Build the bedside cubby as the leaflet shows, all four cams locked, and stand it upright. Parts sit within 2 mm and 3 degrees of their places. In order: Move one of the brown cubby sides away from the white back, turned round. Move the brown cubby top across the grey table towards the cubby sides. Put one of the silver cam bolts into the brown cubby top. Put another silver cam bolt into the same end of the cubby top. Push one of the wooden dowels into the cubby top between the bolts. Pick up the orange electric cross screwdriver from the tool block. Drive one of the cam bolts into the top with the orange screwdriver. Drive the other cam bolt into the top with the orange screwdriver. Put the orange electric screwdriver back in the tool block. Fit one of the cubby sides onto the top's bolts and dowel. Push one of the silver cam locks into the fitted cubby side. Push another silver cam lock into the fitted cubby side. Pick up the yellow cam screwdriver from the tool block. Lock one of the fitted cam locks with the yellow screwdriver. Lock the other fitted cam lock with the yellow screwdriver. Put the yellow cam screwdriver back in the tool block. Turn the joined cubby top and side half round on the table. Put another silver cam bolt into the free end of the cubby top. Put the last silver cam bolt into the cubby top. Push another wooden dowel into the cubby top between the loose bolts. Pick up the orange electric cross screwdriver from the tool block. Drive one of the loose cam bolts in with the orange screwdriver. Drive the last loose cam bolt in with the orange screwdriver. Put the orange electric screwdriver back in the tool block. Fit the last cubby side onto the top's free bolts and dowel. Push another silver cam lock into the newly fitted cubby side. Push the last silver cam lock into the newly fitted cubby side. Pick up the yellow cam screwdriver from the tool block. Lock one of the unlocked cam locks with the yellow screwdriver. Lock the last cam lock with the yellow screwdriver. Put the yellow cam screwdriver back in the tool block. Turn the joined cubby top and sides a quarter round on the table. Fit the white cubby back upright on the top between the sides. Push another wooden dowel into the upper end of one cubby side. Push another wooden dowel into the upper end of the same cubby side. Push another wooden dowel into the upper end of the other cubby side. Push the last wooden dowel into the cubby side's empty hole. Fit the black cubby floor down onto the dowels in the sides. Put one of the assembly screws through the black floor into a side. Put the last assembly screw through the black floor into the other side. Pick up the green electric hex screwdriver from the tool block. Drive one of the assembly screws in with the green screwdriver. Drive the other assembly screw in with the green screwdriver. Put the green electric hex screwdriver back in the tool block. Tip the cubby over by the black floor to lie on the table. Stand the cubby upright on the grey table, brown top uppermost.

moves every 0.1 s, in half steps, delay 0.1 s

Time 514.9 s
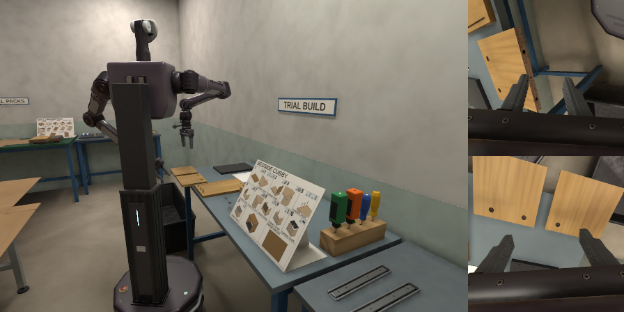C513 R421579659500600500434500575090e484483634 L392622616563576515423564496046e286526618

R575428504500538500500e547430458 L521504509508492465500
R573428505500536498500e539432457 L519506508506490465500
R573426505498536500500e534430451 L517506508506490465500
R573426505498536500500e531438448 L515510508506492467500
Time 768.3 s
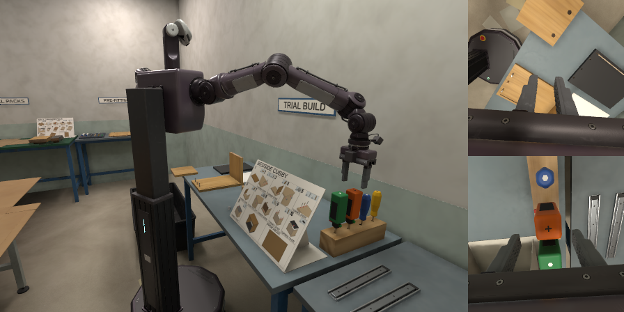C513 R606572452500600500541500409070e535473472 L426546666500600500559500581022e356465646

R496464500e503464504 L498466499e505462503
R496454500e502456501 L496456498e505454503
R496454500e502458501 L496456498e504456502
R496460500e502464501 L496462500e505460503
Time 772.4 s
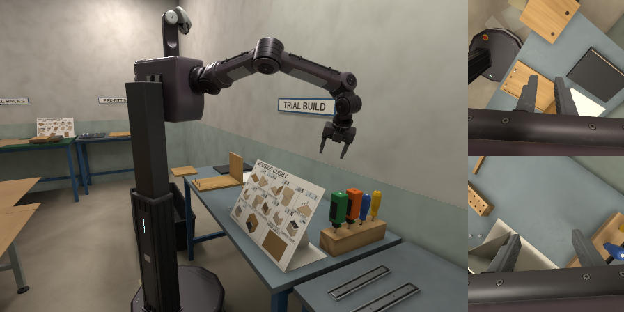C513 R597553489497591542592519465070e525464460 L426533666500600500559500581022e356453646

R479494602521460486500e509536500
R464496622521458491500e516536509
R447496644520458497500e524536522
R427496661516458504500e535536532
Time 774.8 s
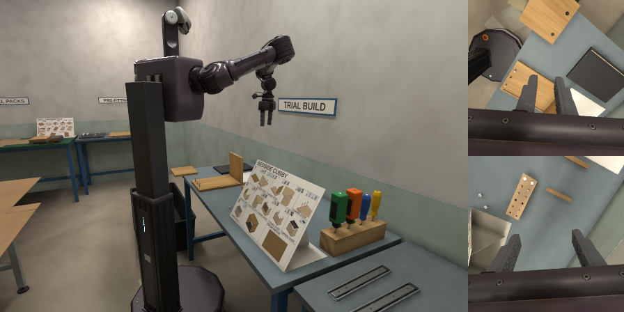C513 R544534581498600501559501581070e545449508 L426533666500600500559500581022e356453646

hold
hold
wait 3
R499500497
R500502496
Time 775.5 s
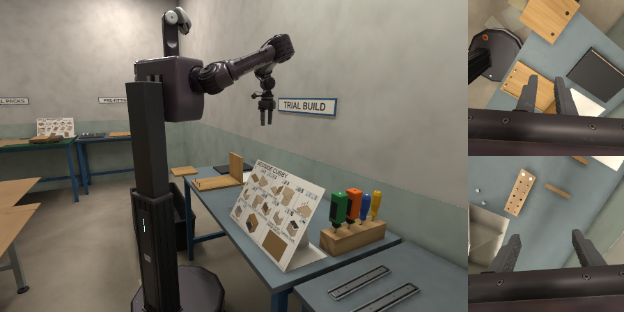C513 R544533581500600500558500581070e545449508 L426533666500600500559500581022e356453646

hold
hold
hold
B501503503
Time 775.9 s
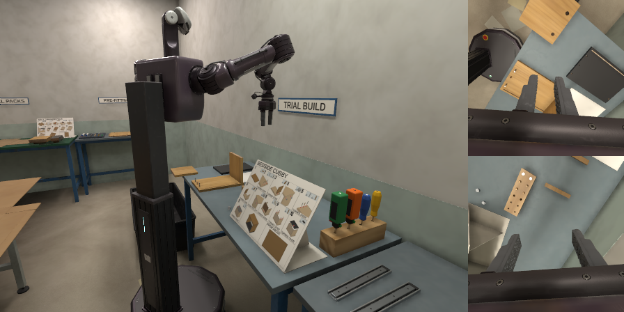C513 R544534581500600500558500581070e545449508 L426533666500600500559500581022e356453646

B504513515
B508527532
B512539546
B514547555
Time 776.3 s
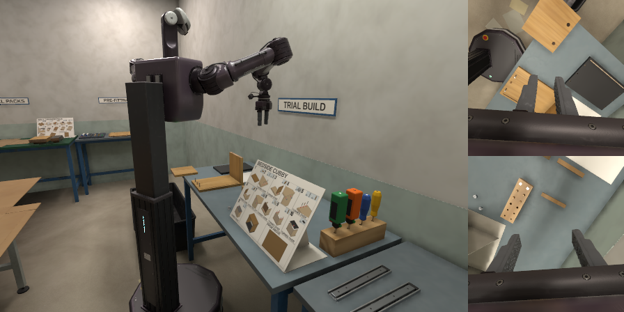C513 R538534593499600501553500585070e542449518 L414532671499600501554500584022e347453647

B514549557
B512545553
B509534541
B506520525
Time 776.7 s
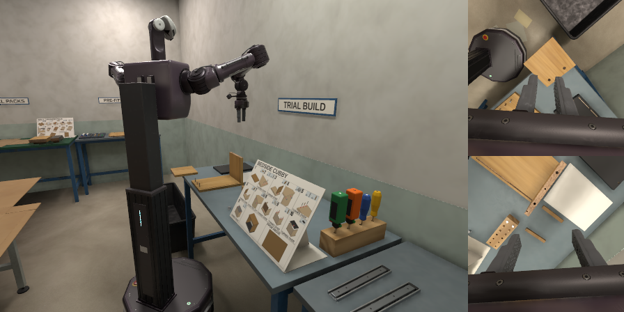C513 R508534632501600499538500593070e529449556 L374535688500600499538501592022e315453650

hold
hold
hold
hold
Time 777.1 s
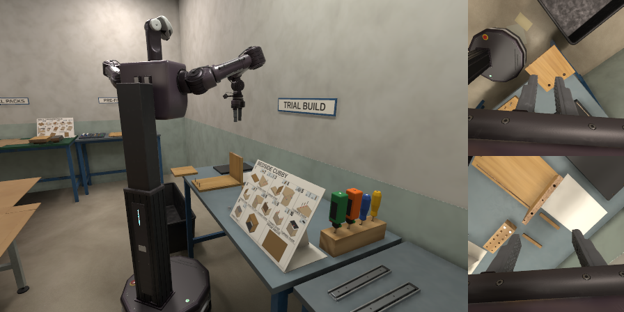C513 R507534633500600501536500593070e526450563 L371533686500600500536500593022e308452650

R485496508499500499500
R483494506
hold
hold
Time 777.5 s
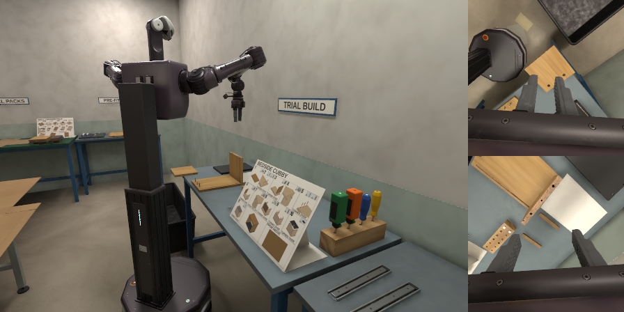C513 R505534636500600500536500593070e525449565 L369534688500600500536500593022e307453649

hold
hold
R503502497 L503500497
R497512500e499512507 L499514499e504512504
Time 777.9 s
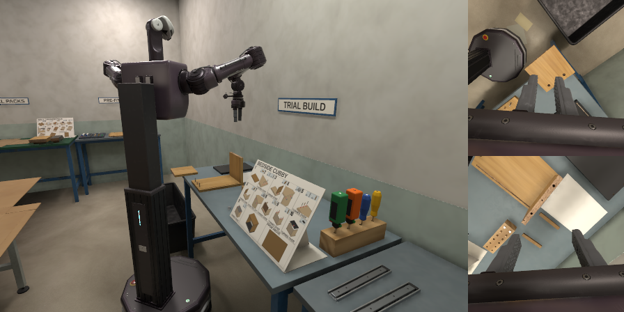C513 R506534635500600500536500593070e525449565 L370533687500600500536500593022e307453649

R496528499e499528507 L496530499e504530504
R496538499e499538507 L496540499e504538504
R499540499e499540507 L499542499e504538504
R500536497e497536506 L500536497e506536503
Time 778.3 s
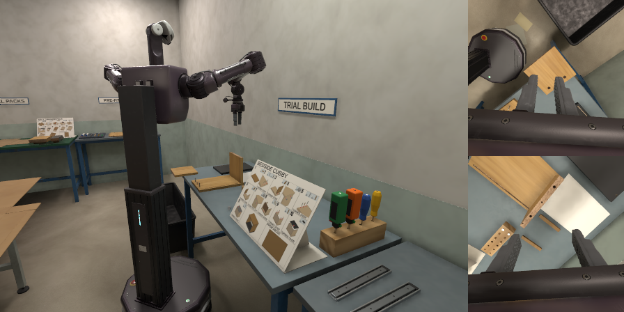C513 R505541635500600500536500593070e525454565 L370541687500600500536500593022e307458650

R501522496e497528503 L500520497e504528501
hold
hold
L498500496
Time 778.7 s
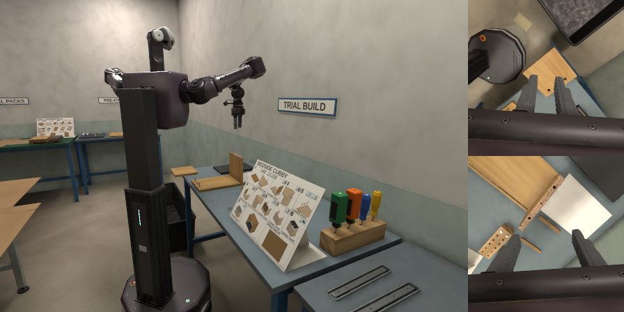C513 R506545635500600500536500593070e525460565 L370544687500600500536500593022e307464649

hold
hold
L501508496496494496524
L503520491491488492500e497506500
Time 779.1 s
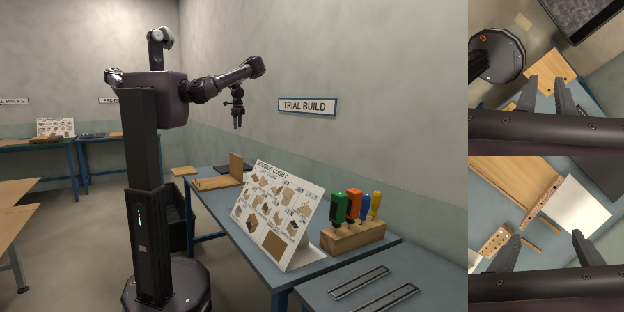C513 R506545635500600500536500593070e525460565 L370545687500600500535500593022e307464650

L501532487488484486500e487516496
L502538486484478482500e481526496
L504542484482476481500
L504544484482476481500
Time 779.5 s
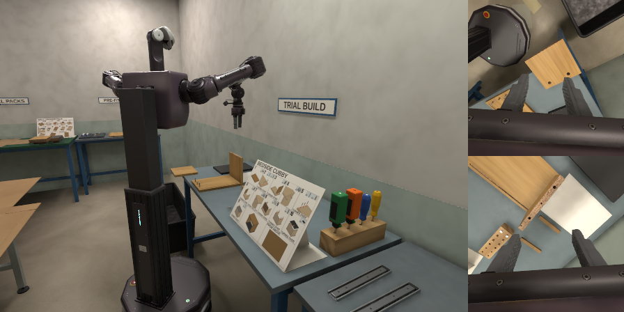C513 R506545635500600500536500593070e525460565 L371552685512599490522507597046e304468649

L505542483482476481500
R500500497 L507540484482476481500
L507540484482476481500
L505540486482476481500
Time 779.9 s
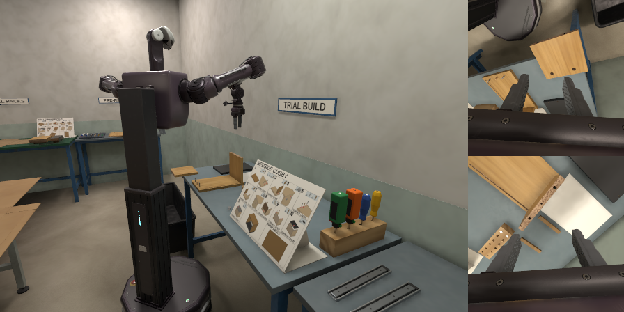C513 R506545635500600500536500593070e525460565 L372563681531593479504521598046e298477646

L507540487482476481500
L507542487482476481500
L507540487482476481500e484534491
L507538487482476481500e488534489
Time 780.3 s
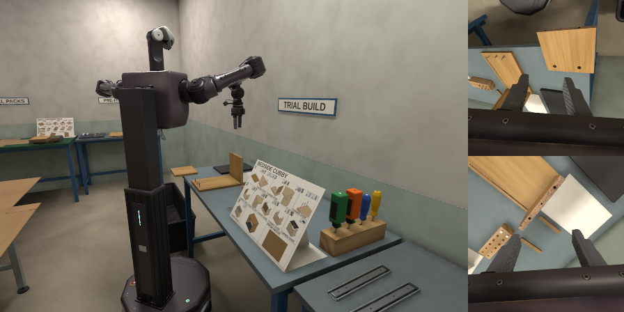C513 R506545635500600500536500593070e525460565 L374572679546585474492533594046e296482644

L505540489484476482500
L505538489484476482500
L505538489482476481500
L505538489482476481500
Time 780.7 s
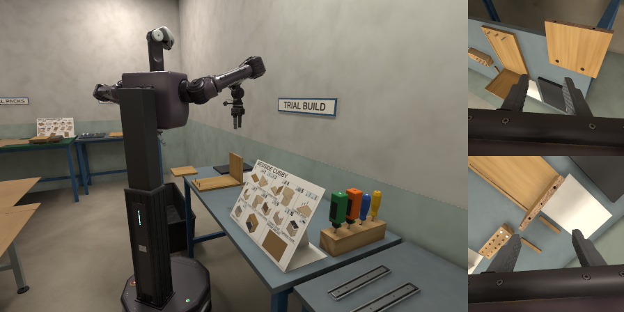C513 R506545635500600500536500593070e525460565 L375581677562574474481547586046e293489641

L505538489482476481500
L505538489482476481500
L504538490484476482500
L505538491484476482500
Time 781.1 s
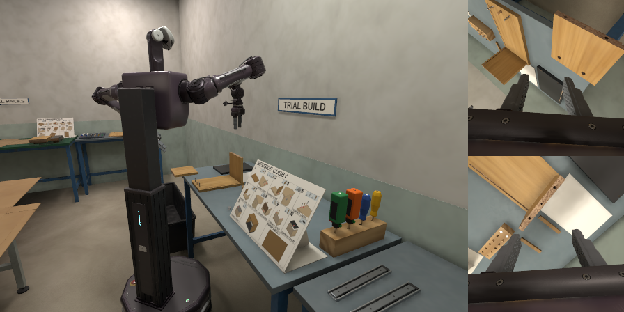C513 R506545635500600500536500593070e525460565 L376590675576560477474562574046e292494639

L505538491482474481500
L505538491482474481500
L504538493485476481500
L504538493485476481500
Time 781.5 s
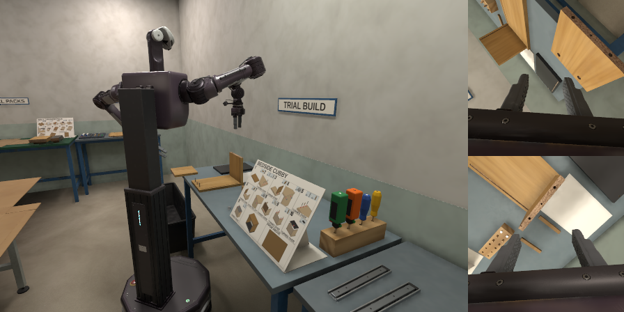C513 R506545635500600500536500593070e525460565 L377598674588546485471575559046e293500639

L504538493482476481500
L503538491482476481500
L503538491482474481500
L504538493482474481500
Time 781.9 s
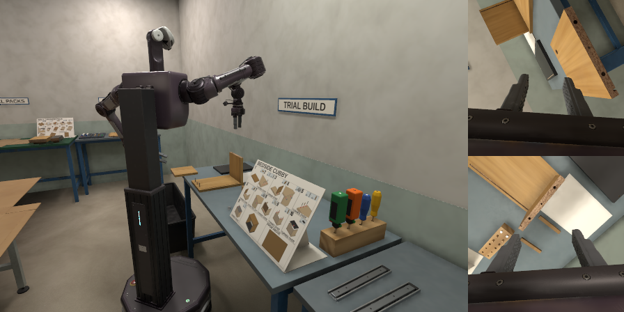C513 R506545635500600500536500593070e525460565 L378608672596529498474587541046e297516637

L503538494484476482500
L501538493484476482500
L501538493482474481500
L501540493482474481500
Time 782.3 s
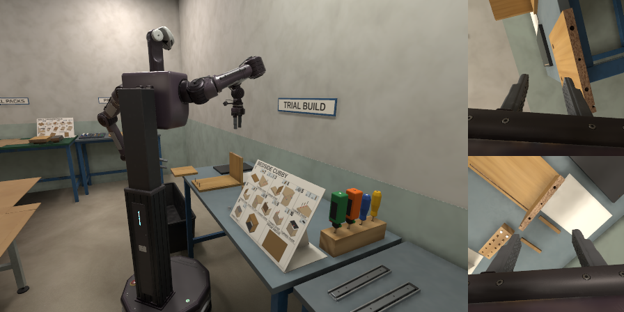C513 R506545635500600500536500593070e525460565 L378616672598518511480594527046e300528632

L501540493482476481500
L501540493482476481500e553574446
L500540494482476481500
L500538494484476482500
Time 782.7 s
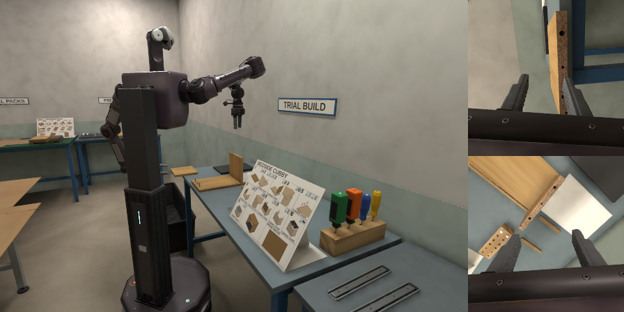C513 R506545635500600500536500593070e525460565 L378626671595504529493599509046e312549617

L500532494485480486500
L498524496490486490500
L499512499494492495500
hold
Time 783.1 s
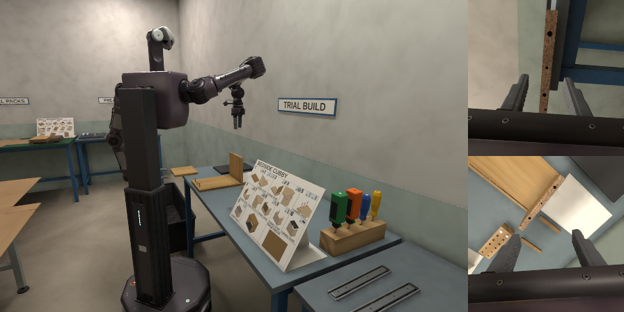C513 R506545635500600500536500593070e525460565 L378632670592500540500600500046e320555610

hold
hold
hold
hold
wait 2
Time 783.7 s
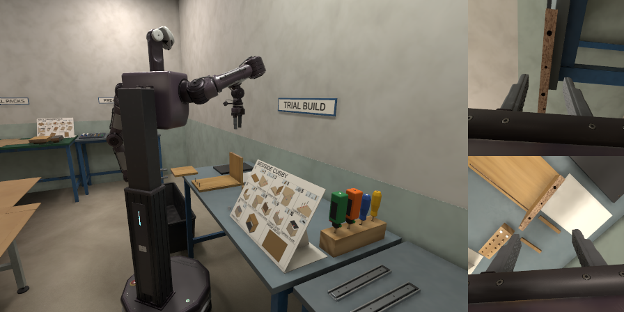C513 R506545635500600500536500593070e525460565 L378632670592500540500600500046e321555610

L497500500
hold
hold
hold
L511496502
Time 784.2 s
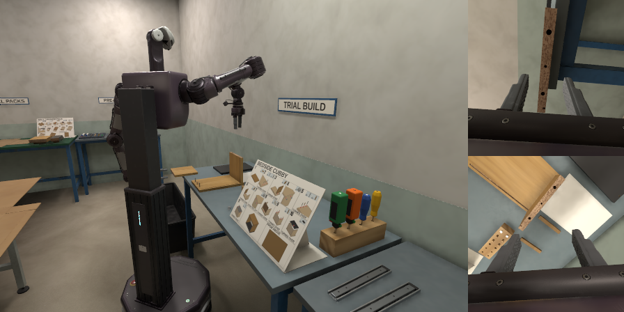C513 R506545635500600500536500593070e525460565 L378632670592500540500600500046e321556610

L524496506
L536498514501500501500
L544498517
L549498518
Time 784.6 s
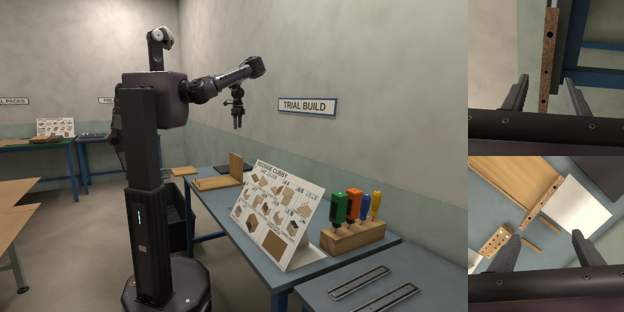C513 R506545635500600500536500593070e525460565 L384632673592500540500600500046e322556611

L546498518
L546498518
L543498516
L524498509
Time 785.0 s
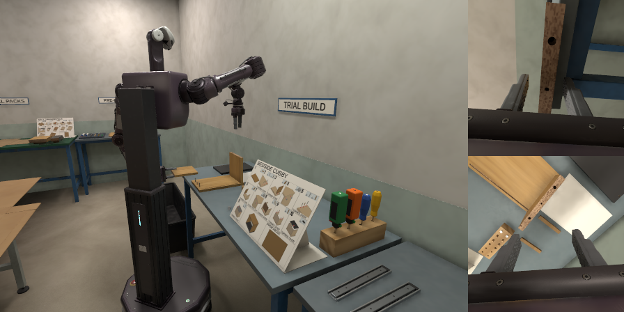C513 R506545635500600500536500593070e525460565 L395631677592500540500600500046e327556615

L507500501
hold
L499498499500500500460
L497498500500500500460
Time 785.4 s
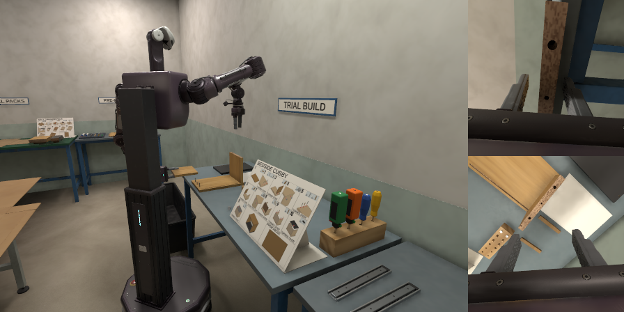C513 R506545635500600500536500593070e525460565 L397632678592500540500600500046e328557616

L499498499500500500460
hold
hold
L499498499500500500462
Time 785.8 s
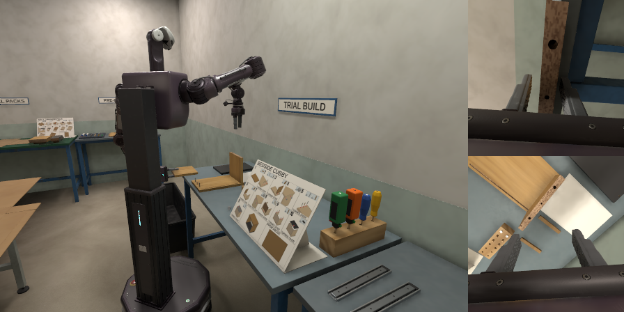C513 R506545635500600500536500593070e525460565 L397632678592500540500600500031e328557616

hold
hold
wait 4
L499488499
L499478499
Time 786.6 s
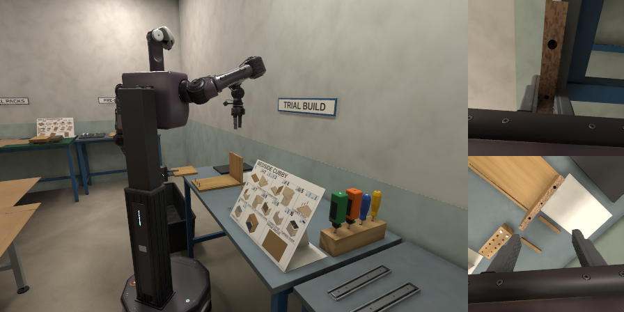C513 R506545635500600500536500593070e525460565 L397631678592500540500600500016e328557616

L499470499
L499472499
L499480499
hold
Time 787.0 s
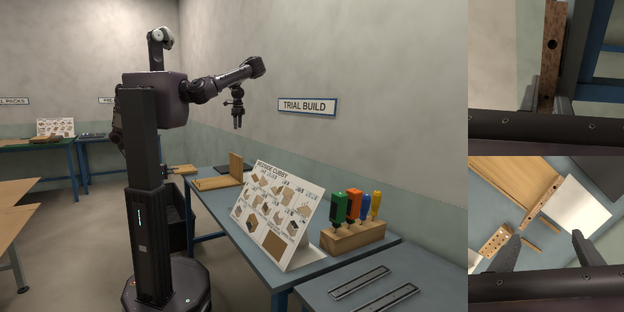C513 R506545635500600500536500593070e525460565 L397627678592501540499600499016e321553618

L500494497503500497500
hold
hold
L501484499506506500500
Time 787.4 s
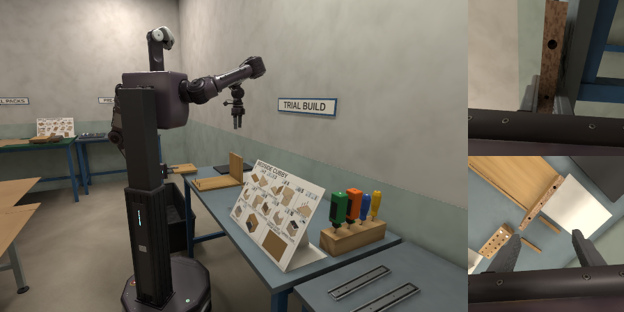C513 R506545635500600500536500593070e525460565 L397626678592500540499600500016e320553618

L501472496511512502500
L501458496517518505500
L501448493523524508500
L501442493524526509500
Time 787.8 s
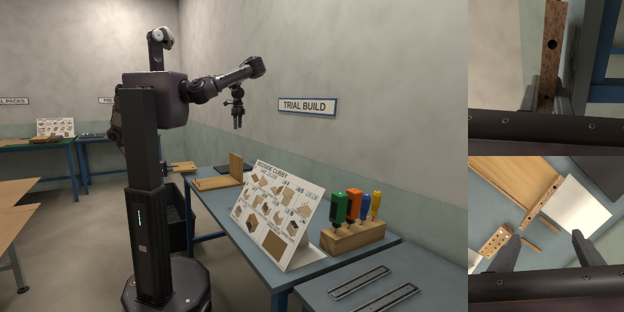C513 R506545635500600500536500593070e525460565 L397620677595501530496599510016e313546625

L500444492524526509500
L500444492523526508500
L500444492523526508500
L500444492526526508500
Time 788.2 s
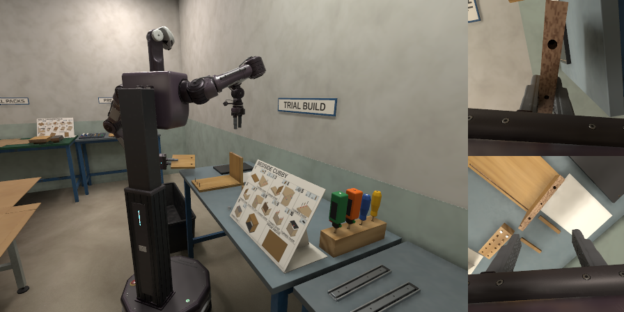C513 R506545635500600500536500593070e525460565 L397608676599505511492595529016e306532634

L500444492526526508500e486436541
L500444492523526508500
L501446490523524508500
L504452487523524508500
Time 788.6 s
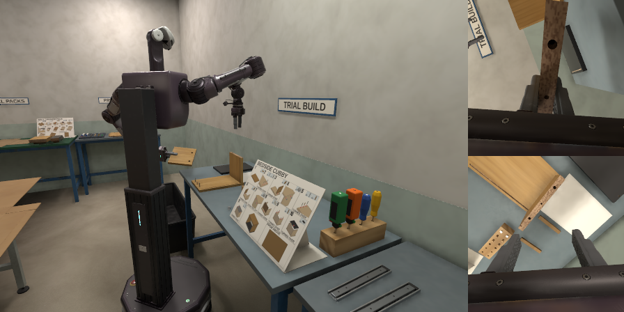C513 R506545635500600500536500593070e525460565 L397597674599513492492588548016e302518642

L505456486523526508500
L506458481523526508500
L509464478523526508500
L512470476523526508500
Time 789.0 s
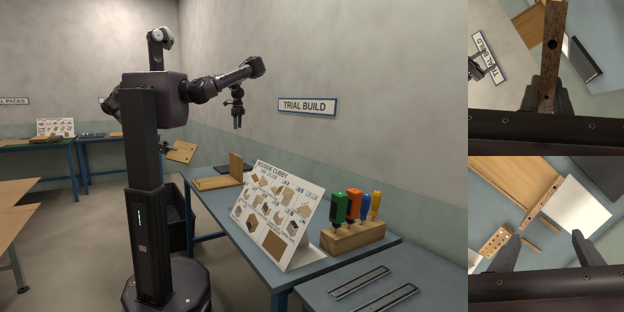C513 R506545635500600500536500593070e525460565 L398589671595522478496579562016e300508645

L515472473524526509500
L517478470524524509500
L519482465523524508500
L520488461522526509500
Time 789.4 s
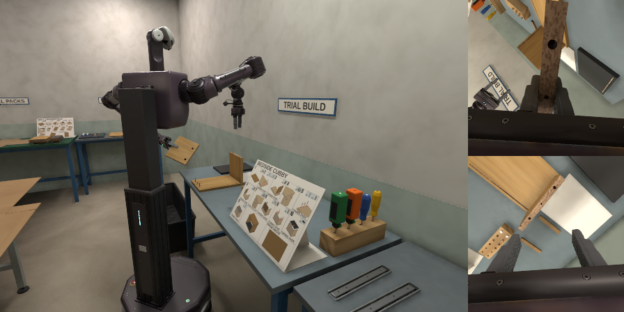C513 R506545635500600500536500593070e525460565 L401584666587534465504566575016e301499649

L524492460522526509500e518488516
L527496457523526508500e517494514
L527498454523526508500e523492519
L527498454522526509500
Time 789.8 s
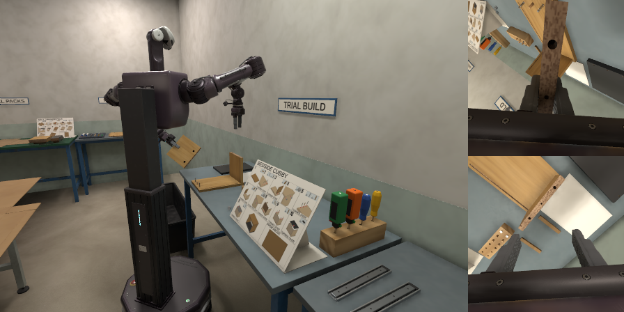C513 R506545635500600500536500593070e525460565 L406582657576548456515552584016e304496652

L527500454522524509500
L527500454520524508500
L527502454520526508500
L527502457523526508500
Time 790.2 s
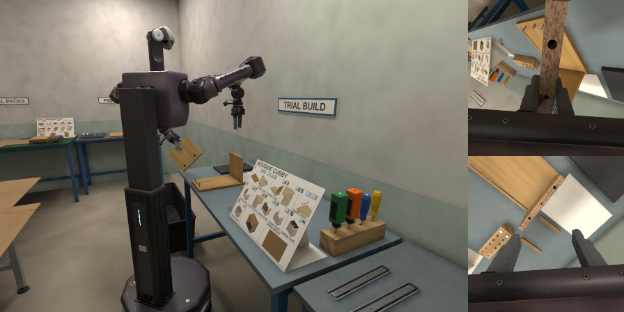C513 R506545635500600500536500593070e525460565 L413583647563562452528539587016e311493657

L525500455523526508500
L525500455522526509500
L527500457522526509500e569478529
L527500457523524508500
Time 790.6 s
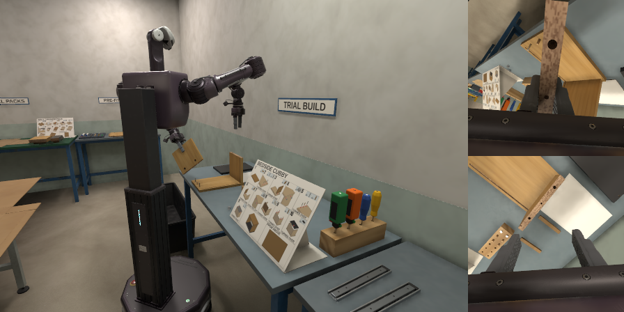C513 R506545635500600500536500593070e525460565 L419584638547574453544527586016e322490663

L525500455523524508500
L524500457522526509500
L526498458522526509500
L527498460522526509500
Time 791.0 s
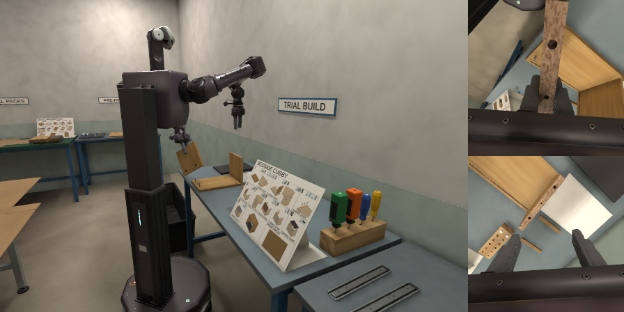C513 R506545635500600500536500593070e525460565 L425585628533585459559515579016e339485668

L527498460522526509500
L526500458523524508500e602478491
L527500460523524508500
L524498460522526509500
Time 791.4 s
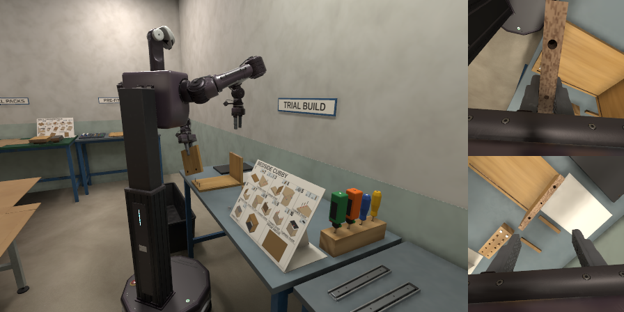C513 R506545635500600500536500593070e525460565 L431586620519594471572507569016e361481668

L526496461523526511500
L526498461523526511500
L527498462522524509500
L526500464520524508500
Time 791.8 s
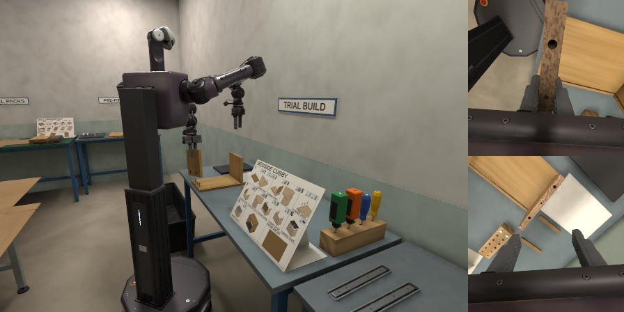C513 R506545635500600500536500593070e525460565 L438586611506599486585503553016e384477661

L520504467519522506500
L512510478513514504500
L503516491e519520488
L496512499
